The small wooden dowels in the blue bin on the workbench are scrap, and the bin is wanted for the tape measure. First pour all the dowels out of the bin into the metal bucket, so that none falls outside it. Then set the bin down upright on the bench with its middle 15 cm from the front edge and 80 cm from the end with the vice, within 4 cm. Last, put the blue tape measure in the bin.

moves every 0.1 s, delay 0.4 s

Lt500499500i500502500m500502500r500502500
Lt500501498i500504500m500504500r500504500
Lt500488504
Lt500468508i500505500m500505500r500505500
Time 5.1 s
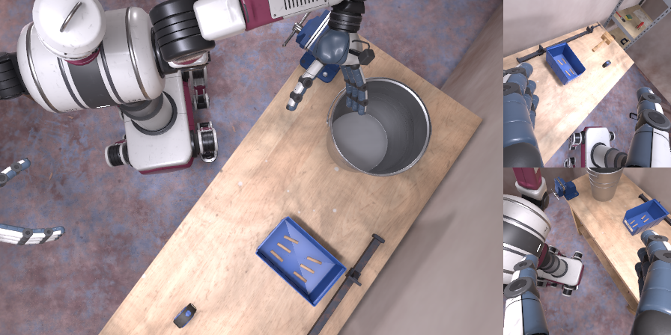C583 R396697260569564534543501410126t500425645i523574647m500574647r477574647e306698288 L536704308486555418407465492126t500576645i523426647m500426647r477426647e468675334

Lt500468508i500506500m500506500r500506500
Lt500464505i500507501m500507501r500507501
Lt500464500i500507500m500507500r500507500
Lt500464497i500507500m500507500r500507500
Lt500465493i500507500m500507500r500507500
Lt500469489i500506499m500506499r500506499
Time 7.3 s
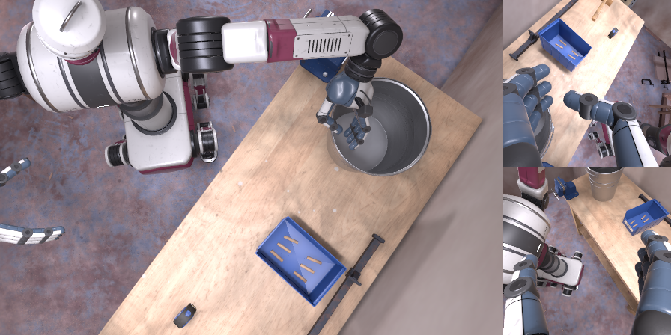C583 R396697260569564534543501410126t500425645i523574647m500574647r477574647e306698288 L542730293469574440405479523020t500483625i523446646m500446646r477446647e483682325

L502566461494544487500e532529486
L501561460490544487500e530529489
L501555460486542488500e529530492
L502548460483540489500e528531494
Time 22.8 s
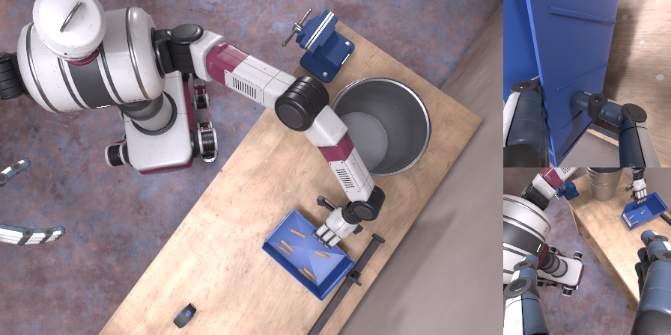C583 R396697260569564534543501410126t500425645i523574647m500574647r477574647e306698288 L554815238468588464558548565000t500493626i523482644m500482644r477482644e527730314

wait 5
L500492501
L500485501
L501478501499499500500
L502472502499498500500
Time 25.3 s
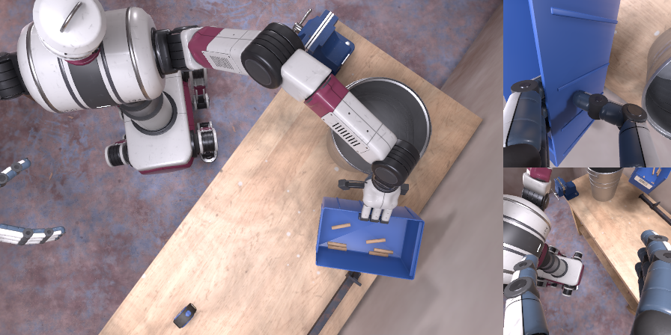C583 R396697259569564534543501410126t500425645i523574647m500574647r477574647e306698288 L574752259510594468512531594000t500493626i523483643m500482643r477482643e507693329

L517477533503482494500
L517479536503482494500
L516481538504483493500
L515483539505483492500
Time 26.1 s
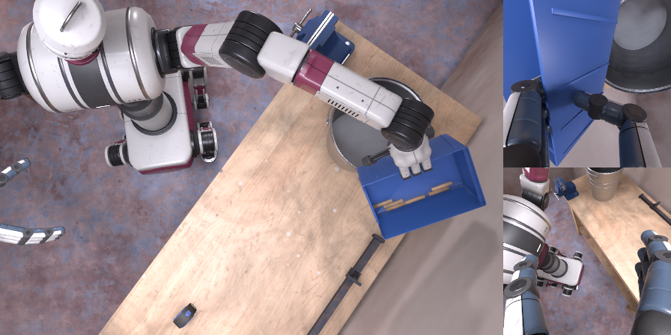C583 R396697260569564534543501410126t500425645i523574647m500574647r477574647e306698288 L589732288538592491466522591000t500493626i523483643m500482643r477482643e497685331

L498489533510485493500
L494490530512486494500
L492491524512488494500i500505498
L492493519511490495500i500507497
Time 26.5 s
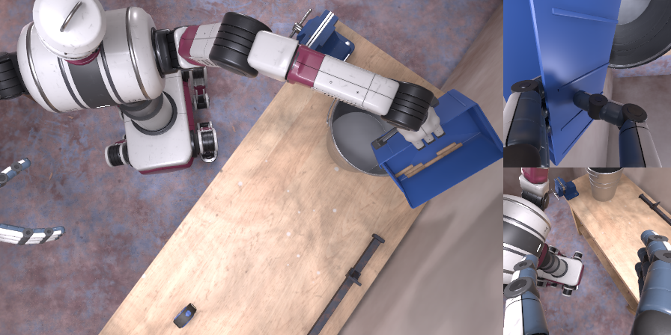C583 R396697260569564534543501410126t500425645i523574647m500574647r477574647e306698288 L592726306546588511447517583000t500493626i523483643m500482643r477482644e492684329

L494495512510492496500
L495496507507494497500i500508497r500505498
L497498503504497498500
hold
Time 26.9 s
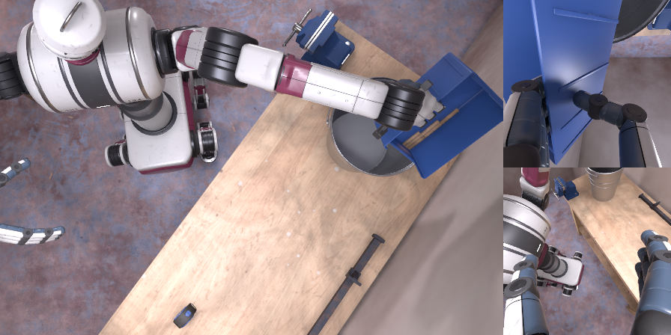C583 R396697260569564534543501410126t500425645i523574647m500574647r477574647e306698288 L590723316549581532435510576000t500493626i523483643m500482643r477482644e487684324

hold
hold
L499497499503498498500
L498496498506496497500
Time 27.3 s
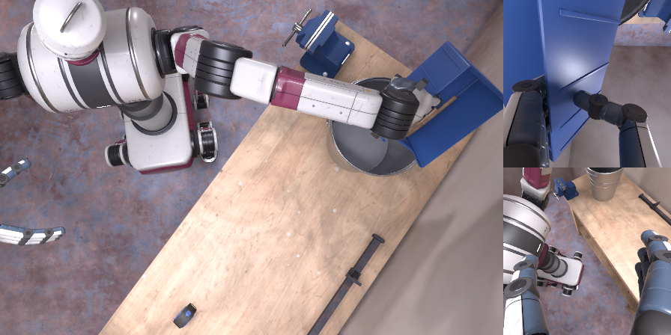C583 R396697260569564534543501410126t500425645i523574647m500574647r477574647e306698288 L589722320549577542430505571000t500493626i523485643m500482643r477480644e485686319

L497496497509494497500
L497496497511492498500
L496497496513490498500
L495499495514489498500
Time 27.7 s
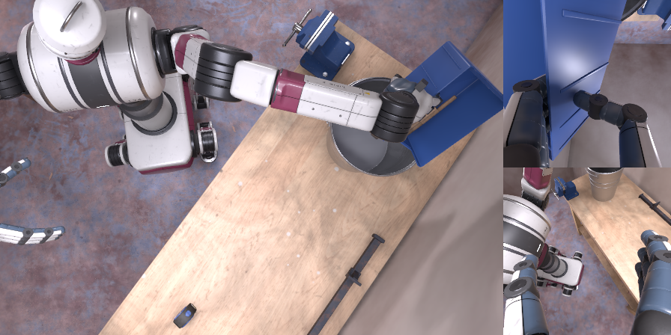C583 R396697260569564534543501410126t500425645i523574647m500574647r477574647e306698288 L588721319548574547428503570000t500494626i523485643m500482644r477480644e485687316

L493500494515489498500
L491502494515490498500
L487504494516490498500
L484506494516490498500
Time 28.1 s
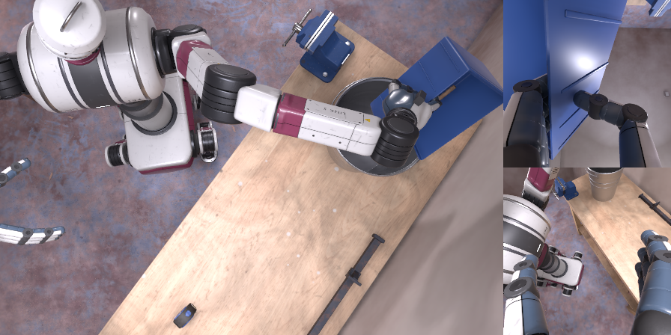C583 R396697260569564534543501410126t500425645i523574647m500574647r477574647e306698288 L586720318542563565419493559000t500494626i523485642m500482644r477479645e488695307

L482509492516490498500
L481511491516491497500
L485511488517494497500
L489510486518496497500
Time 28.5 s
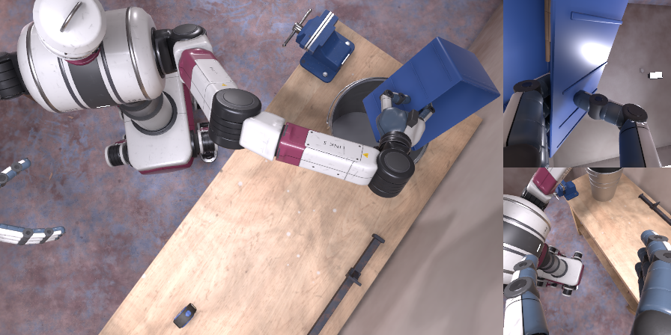C583 R396697260569564534543501410126t500425645i523574647m500574647r477574647e306698288 L581722316532545583411483543000t500494626i523486642m500482644r477478645e489705297

L493510484518497497500
L497510482518499497500
L499509481518500497500
L500508481519501497500
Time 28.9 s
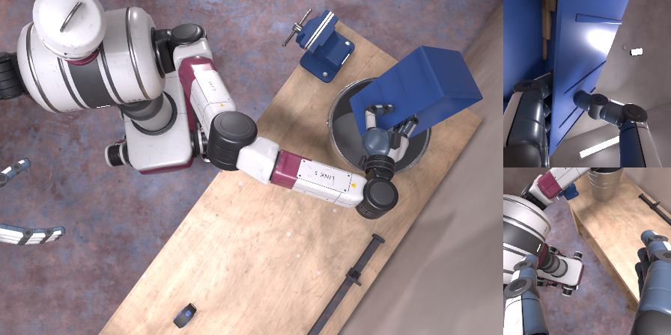C583 R396697260569564534543501410126t500425645i523574647m500574647r477574647e306698288 L574726311525522594407477529000t500494627i523486642m500482644r477477645e487717288

L500508481519502498500
L500509481518502498500
L499509482518502498500
L500509483518502498500
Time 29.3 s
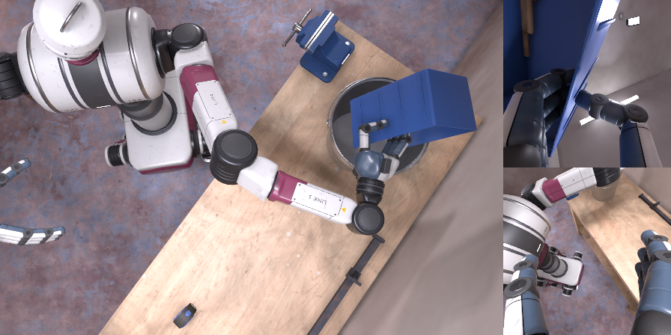C583 R396697260569564534543501410126t500425645i523574647m500574647r477574647e306698288 L574730303525495597406473522000t500495627i523487642m500481644r477476645e488731282

L500509485518501499500
L500508488516501499500
L500507492513501499500
L500505495509501499500
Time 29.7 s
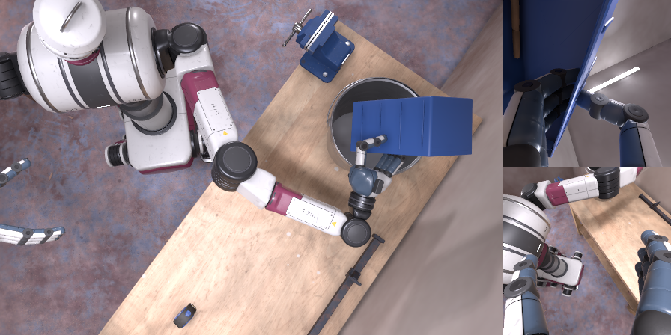C583 R396697260569564534543501410126t500425645i523574647m500574647r477574647e306698288 L574733295527470591406469518000t500495628i523487642m500481644r477475645e488744279

L500502497505500499500
hold
L500499500501500499500
hold
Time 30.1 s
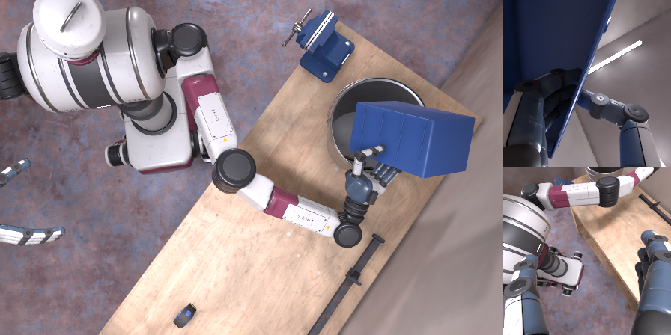C583 R396697260569564534543501410126t500425645i523574647m500574647r477574647e306698288 L574736291529453583407467513000t500495628i523487642m500481644r477475645e487752278

hold
hold
hold
L499499501
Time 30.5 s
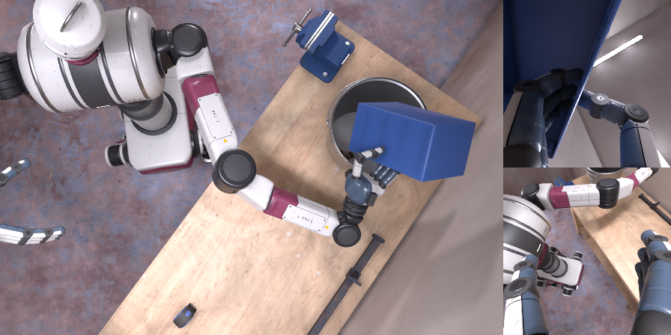C583 R396697260569564534543501410126t500425645i523574647m500574647r477574647e306698288 L574736290528451583407466512000t500496628i523487642m500481644r477475645e487753278

hold
L498499500502500498500
L495498499504501496500
L492497499505503494500
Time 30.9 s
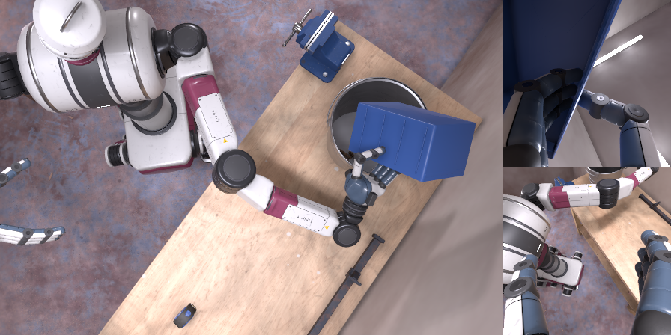C583 R396697260569564534543501410126t500425645i523574647m500574647r477574647e306698288 L574736290528451583407466512000t500496628i523487642m500481644r477475645e487753278

L490496498506504492500
L489496499507504491500
L489497499508504491500e486515497
L490497500508503492500e487516498
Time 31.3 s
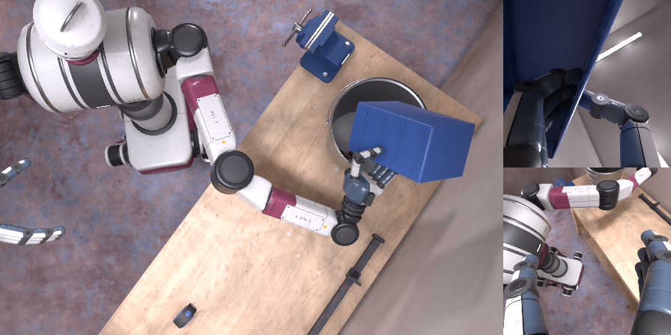C583 R396697260568564534543501410126t500425645i523574647m500574647r477574647e306698288 L572736290528447580406470513000t500496628i523487642m500481644r477475645e484755277

L490497500507503492500
L490498501506503492500
L492499501505503493500
L495499501504502495500
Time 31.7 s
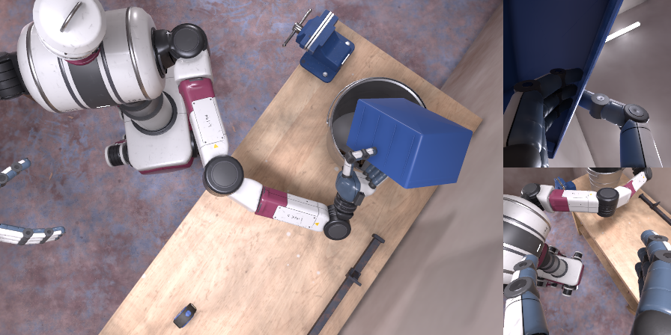C583 R396697260568564534543501410126t500425645i523574647m500574647r477574647e306698288 L568734289526436572404479516000t500496628i523487642m500481644r477475645e479760275

hold
hold
hold
L504495500497500500500
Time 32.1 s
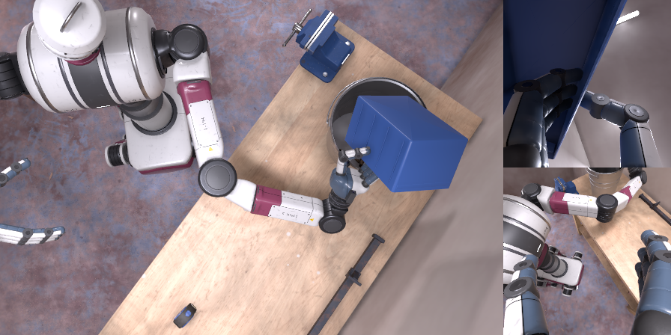C583 R396697260569564534543501410126t500425645i523574647m500574647r477574647e306698288 L564734289523429566403486519000t500496628i523487642m500481644r477475645e476764275

L509490498493500501500
L514483497490500504500
L517479497488500506500
L517477495486502508500
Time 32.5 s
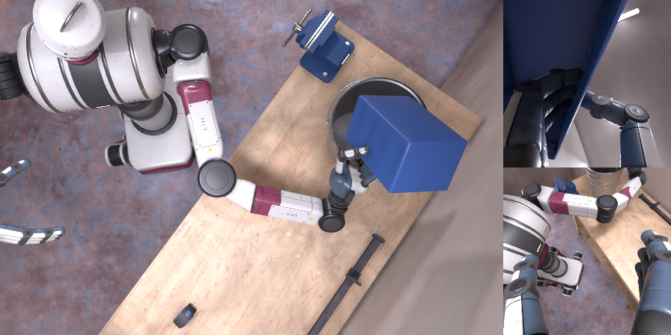C583 R396697260569564534543501410126t500425645i523574647m500574647r477574647e306698288 L565733289523430567403486519000t500496628i523487642m500481644r477475645e476763275

L516477494485503509500
L514478494485504510500
L511479495486505509500
L508481495486506509500
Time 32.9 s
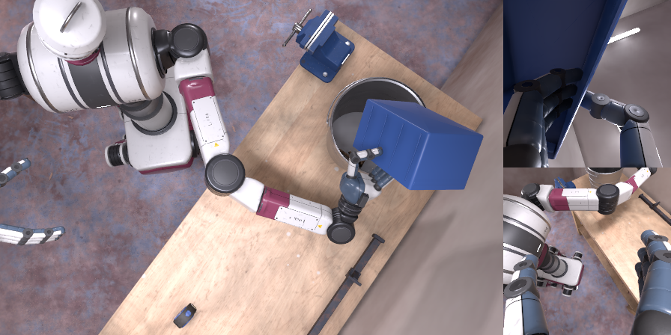C583 R396697260569564534543501410126t500425645i523574647m500574647r477574647e306698288 L572726288530446579405481523000t500496628i523487642m500481644r477475645e483752277

L506483494486506510500
L504484494486507510500
L503485495486507509500
L501486495487507510500
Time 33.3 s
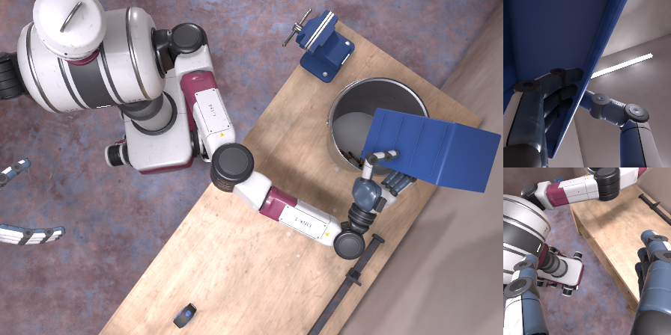C583 R396697260569564534543501410126t500425645i523574647m500574647r477574647e306698288 L577718285542470586410473534000t500496628i523487642m500481644r477475645e487738280

L500488496487507510500i500505498m500506498
L499490495487508510500i500506497m500507497
L498491494488508510500i500507497m500508497
L496493494488508511500i500508496
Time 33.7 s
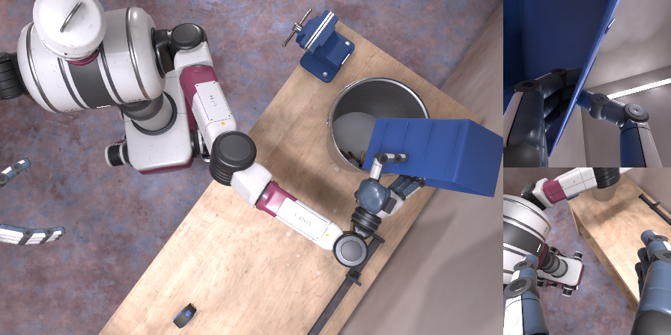C583 R396697260569564534543501410126t500425645i523574647m500574647r477574647e306698288 L579712283553496585419467549000t500495628i523488641m500481644r477475645e487726284

L496495494488508511500
L495496493489509511500
L494498492490509512500
L492500491490509512500
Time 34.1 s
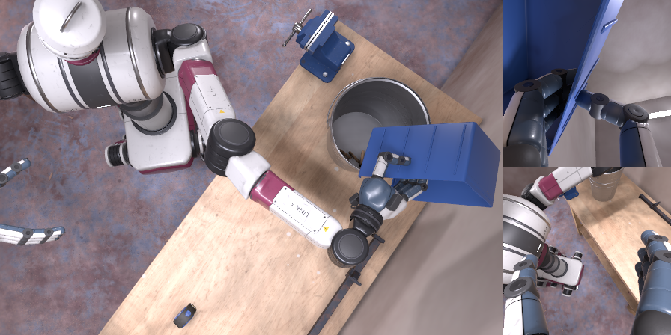C583 R396697260569564534543501410126t500425645i523574647m500574647r477574647e306698288 L578710280561521577432465564000t500495628i523488641m500482643r477475645e486716289

L491502491489510512500
L490504491489510512500
L489505490490510512500
L489507489491510513500
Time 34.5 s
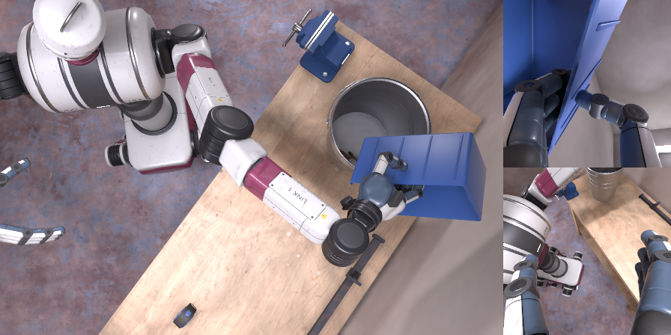C583 R396697260569564534543501410126t500425645i523574647m500574647r477574647e306698288 L576710277564544563448465578000t500495628i523489641m500482643r477476645e484708294

L488510488491510513500
L486513488491510513500
L485513487491510513500
L484515486491510513500
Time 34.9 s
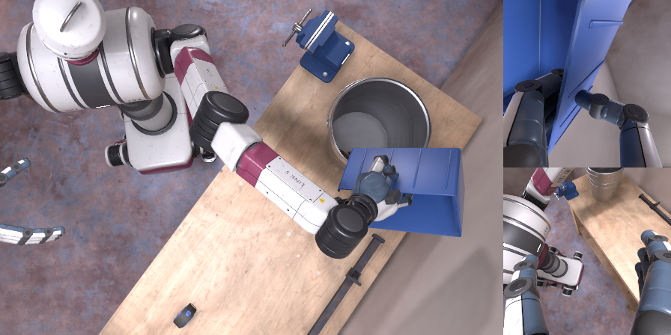C583 R396697260569564534543501410126t500425645i523574647m500574647r477574647e306698288 L571713272562564546467469589000t500495628i523489641m500482643r477477645e482700299

L483519485491510513500
L481521485491510513500
L480522484492511513500
L479524484492511513500
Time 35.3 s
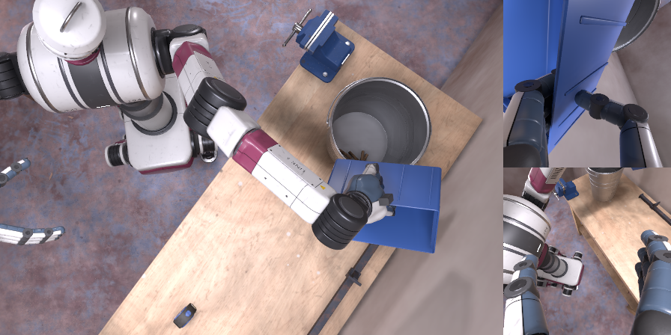C583 R396697260569564534543501410126t500425645i523574647m500574647r477574647e306698288 L565720266553580528486476596000t500495628i523488641m500483643r477477645e480695304

L478527484492511514500
L476529484492511514500
L474530484492511513500
L472532485492512513500
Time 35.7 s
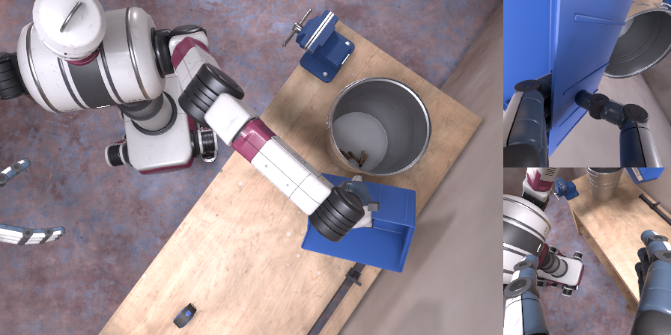C583 R396697260569564534543501410126t500425645i523574647m500574647r477574647e306698288 L557729259541590513503484599000t500495628i523488641m500483643r477478645e479691308

L471534486492512513500e506494511
L470536488491511514500r500506498e508495511
L469537489491511513500e511496512
L467538492491512512500i500510495r500505498e514497514
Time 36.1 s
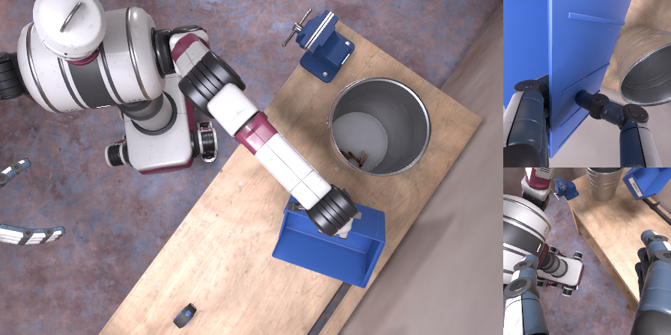C583 R396697260569564534543501410126t500425645i523574647m500574647r477574647e306698288 L545744251521598496524499597000t500495628i523487642m500483643r477480644e480687314

L466539495491512512500e517498515
L466540499490511512500e521499516
L466539502489511511500e525500518
L467540506489511510500e530504519
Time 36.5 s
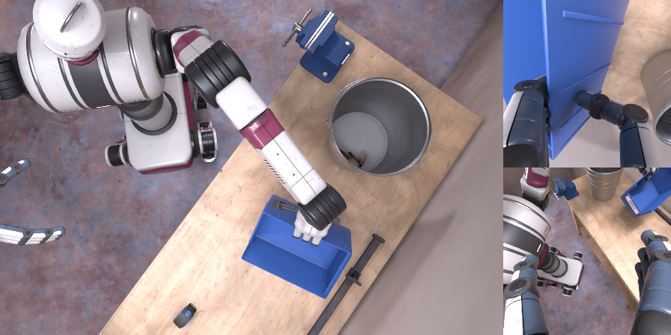C583 R396697259569564534543501410126t500425645i523574647m500574647r477574647e306698288 L531761246500598483539516591000t500495628i523487642m500483643r477480644e484686318

L468540509489510509500e534508519
L472540510490509508500e536513517
L476536510491507507500e537517514
L482529509493505506500e531516511
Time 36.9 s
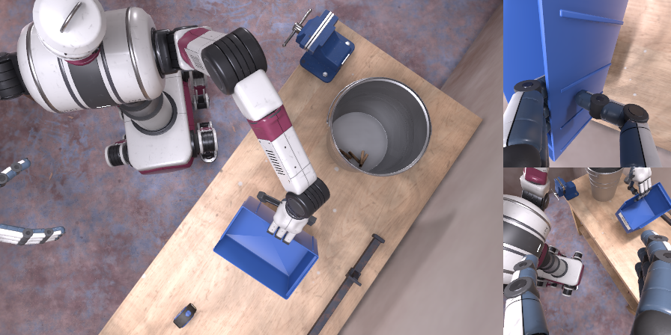C583 R396697260569564534543501410126t500425645i523574647m500574647r477574647e306698288 L516779246481594470549535580000t500495628i523486642m500484643r477481644e493686325

L488520507495503504500e523513508
L494510504497502502500e513508505
Le506504503
hold
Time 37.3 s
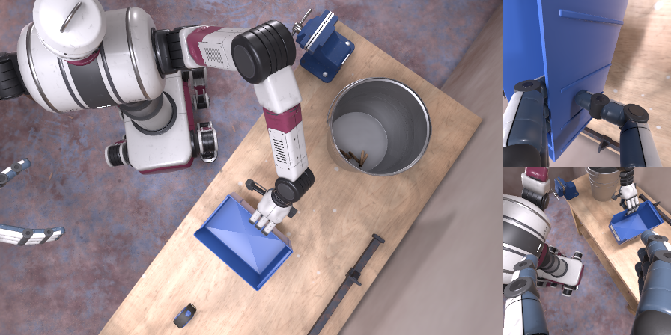C583 R396697260569564534543501410126t500425645i523574647m500574647r477574647e306698288 L505794250469587462553549569000t500495628i523486642m500484643r477481643e507692330

hold
L498508502498500502500
L495519504496501503500
L492530506495503503500
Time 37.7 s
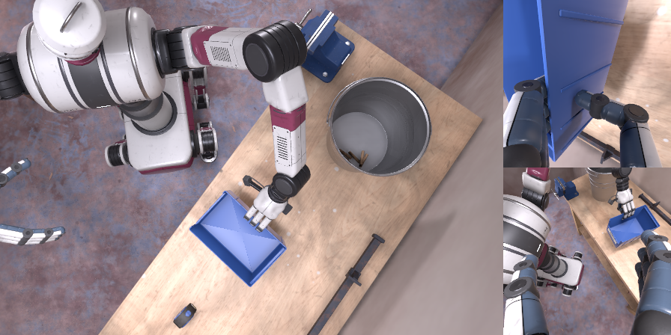C583 R396697259569564534543501410126t500425645i523574647m500574647r477574647e306698288 L503797251467586461554551567000t500495628i523486642m500484643r477481643e510694331

L491534506494503503500
L491533505494502503500
L494529504496502502500
L497525503498501501500
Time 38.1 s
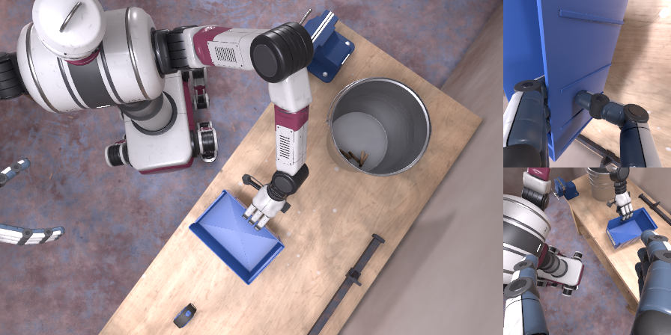C583 R396697260569564534543501410126t500425645i523574647m500574647r477574647e306698288 L501805252464584458554555564000t500495628i523486642m500484643r477481643e516699332

L498520501498500501500
L499515501
L500511501
L501506501
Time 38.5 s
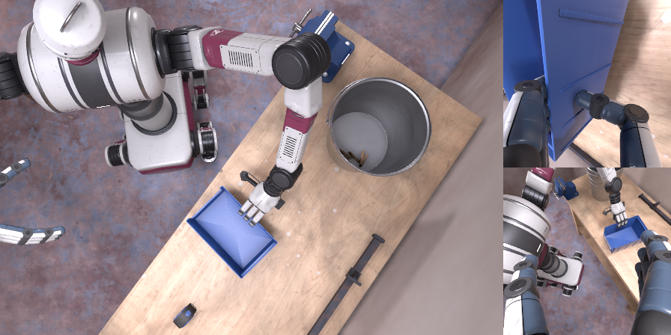C583 R396697260569564534543501410126t500425645i523574647m500574647r477574647e306698288 L498817253461581455554559560000t500496628i523486642m500484643r477481643e525709332

L500502500
hold
hold
Lt500508504i500494499m500494500r500493500
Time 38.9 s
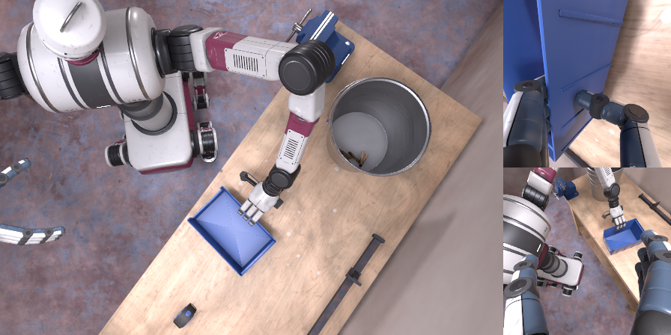C583 R396697260569564534543501410126t500425645i523574647m500574647r477574647e306698288 L498823253461580454554560559000t500495628i523486642m500484643r477481643e529716331

Lt500513506m500492501r500490502
Lt500519511i500488503m500488503r500488503
L500500500500500500500t500513509i500488503m500488502r500488502
Lt500503506i500488503m500488502r500488502
Lt500499504i500488502m500488501r500488501
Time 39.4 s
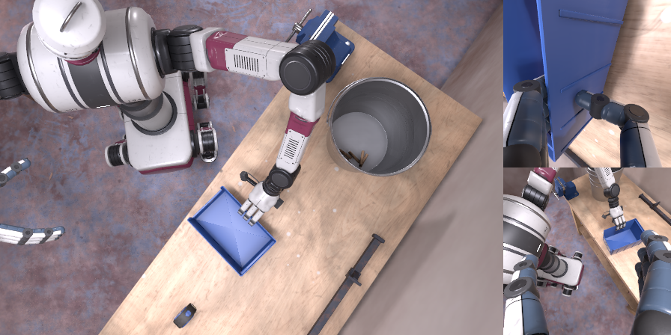C583 R396697260569564534543501410126t500425645i523574647m500574647r477574647e306698288 L498823253461580454554560559001t500499630i523484641m500480643r477477644e529716331

Lt500498504i500488502m500488501r500487501
Lt500501505i500488501m500488501r500488500
Lt500503505i500487501m500488501
Lt500503504i500488500m500491500
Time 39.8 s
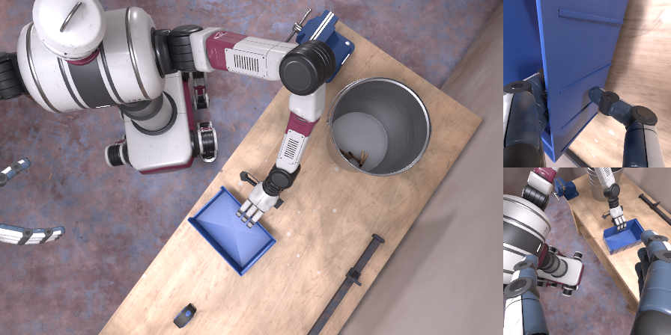C583 R396697260569564534543501410126t500425645i523574647m500574647r477574647e306698288 L498824253461580454554560559026t500510638i523470645m500467646r477463647e529716331

hold
Lt500501501
L500499500t500515501i500513500m500514500r500514500
L500493501t500526500i500512500m500512500r500512500e495492500
